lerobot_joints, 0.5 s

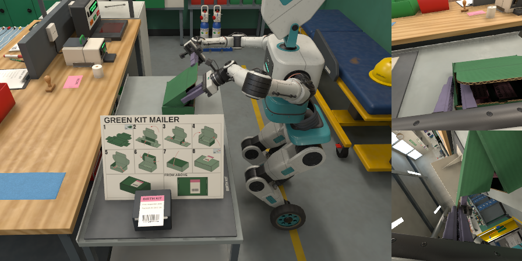R joints 63 50 -58 91 -24 56 51, 498 -55 983, -1 100 1, -62 0 -78, 2. L joints 124 38 -116 129 -128 73 102, 534 140 911, 81 0 -59, 2 -100 2, 16. Torso joints 198. Base. Camera 442 1328 1691, 3 -78 -63, -100 -3 0
{"right_j1.pos": 62.9, "right_j2.pos": 49.5, "right_j3.pos": -58.4, "right_j4.pos": 90.6, "right_j5.pos": -23.7, "right_j6.pos": 56.2, "right_j7.pos": 50.6, "right_grip.pos": 1, "left_j1.pos": 123.5, "left_j2.pos": 38.3, "left_j3.pos": -116.4, "left_j4.pos": 129.2, "left_j5.pos": -128.4, "left_j6.pos": 72.7, "left_j7.pos": 102.4, "left_grip.pos": 12, "t1.pos": 198.2, "forward.pos": 0.0, "left.pos": 0.0, "turn_left.pos": 0.0}

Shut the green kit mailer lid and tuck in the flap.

{"right_j1.pos": 63.2, "right_j2.pos": 49.6, "right_j3.pos": -58.6, "right_j4.pos": 90.7, "right_j5.pos": -24.0, "right_j6.pos": 56.2, "right_j7.pos": 50.9, "right_grip.pos": 0, "left_j1.pos": 128.8, "left_j2.pos": 44.1, "left_j3.pos": -112.3, "left_j4.pos": 134.7, "left_j5.pos": -118.7, "left_j6.pos": 74.6, "left_j7.pos": 98.7, "left_grip.pos": 0, "t1.pos": 198.2, "forward.pos": 0.0, "left.pos": 0.0, "turn_left.pos": 0.0}
